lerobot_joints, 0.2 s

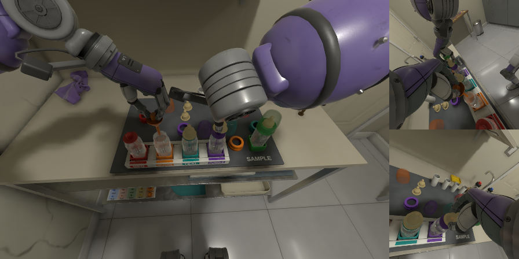R joints 134 32 -107 135 65 -98 128, 416 -89 180, 0 0 -100, 90 -43 0, 21, tips 14 29 124, 24 65 125, 6 65 125, -10 43 56. L joints 131 55 -97 116 119 -58 -35, 417 88 230, 1 0 -100, 0 100 0, 8, tips 15 -36 124, 24 -61 125, 6 -57 124, -10 -43 56. Torso joints 416. Base. Head -3 53. Camera 166 -4 488, 61 -3 -80, -5 -100 0
{"right_j1.pos": 133.5, "right_j2.pos": 32.2, "right_j3.pos": -106.6, "right_j4.pos": 135.5, "right_j5.pos": 64.8, "right_j6.pos": -98.0, "right_j7.pos": 128.2, "right_grip.pos": 22, "right_thumb_x.pos": 14.2, "right_thumb_y.pos": 28.8, "right_thumb_z.pos": 123.7, "right_index_x.pos": 24.0, "right_index_y.pos": 64.8, "right_index_z.pos": 124.9, "right_middle_x.pos": 6.1, "right_middle_y.pos": 64.9, "right_middle_z.pos": 124.8, "right_ring_x.pos": -10.1, "right_ring_y.pos": 42.9, "right_ring_z.pos": 55.5, "left_j1.pos": 130.8, "left_j2.pos": 55.0, "left_j3.pos": -97.5, "left_j4.pos": 116.5, "left_j5.pos": 118.6, "left_j6.pos": -57.7, "left_j7.pos": -35.2, "left_grip.pos": 8, "left_thumb_x.pos": 15.2, "left_thumb_y.pos": -35.9, "left_thumb_z.pos": 123.9, "left_index_x.pos": 23.6, "left_index_y.pos": -60.6, "left_index_z.pos": 125.4, "left_middle_x.pos": 5.7, "left_middle_y.pos": -56.5, "left_middle_z.pos": 124.2, "left_ring_x.pos": -10.1, "left_ring_y.pos": -43.3, "left_ring_z.pos": 55.6, "t1.pos": 415.7, "forward.pos": 0.0, "left.pos": 0.0, "turn_left.pos": 0.0, "pan.pos": -2.7, "tilt.pos": 52.7}

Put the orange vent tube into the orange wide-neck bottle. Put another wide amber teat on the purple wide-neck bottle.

{"right_j1.pos": 133.5, "right_j2.pos": 31.1, "right_j3.pos": -107.1, "right_j4.pos": 135.5, "right_j5.pos": 64.3, "right_j6.pos": -99.1, "right_j7.pos": 129.0, "right_grip.pos": 6, "right_thumb_x.pos": 14.5, "right_thumb_y.pos": 36.7, "right_thumb_z.pos": 121.7, "right_index_x.pos": 23.4, "right_index_y.pos": 61.0, "right_index_z.pos": 123.9, "right_middle_x.pos": 6.0, "right_middle_y.pos": 61.7, "right_middle_z.pos": 123.5, "right_ring_x.pos": -10.1, "right_ring_y.pos": 42.8, "right_ring_z.pos": 55.6, "left_j1.pos": 128.2, "left_j2.pos": 55.2, "left_j3.pos": -98.4, "left_j4.pos": 116.7, "left_j5.pos": 116.4, "left_j6.pos": -55.8, "left_j7.pos": -36.1, "left_grip.pos": 0, "left_thumb_x.pos": 17.2, "left_thumb_y.pos": -49.5, "left_thumb_z.pos": 119.3, "left_index_x.pos": 21.6, "left_index_y.pos": -49.0, "left_index_z.pos": 121.1, "left_middle_x.pos": 5.7, "left_middle_y.pos": -53.5, "left_middle_z.pos": 123.0, "left_ring_x.pos": -10.0, "left_ring_y.pos": -43.4, "left_ring_z.pos": 55.6, "t1.pos": 415.7, "forward.pos": 0.0, "left.pos": 0.0, "turn_left.pos": 0.0, "pan.pos": -2.8, "tilt.pos": 52.7}
